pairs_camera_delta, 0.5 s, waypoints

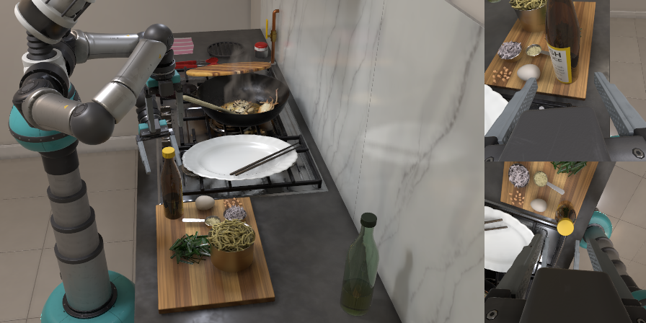R -193 -95 1430, 1 83 55, -93 21 -31, 62. L -224 14 1600, 30 89 -33, -93 20 -31, 80. Camera 1022, 0 -83 -55

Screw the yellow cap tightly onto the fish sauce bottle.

done
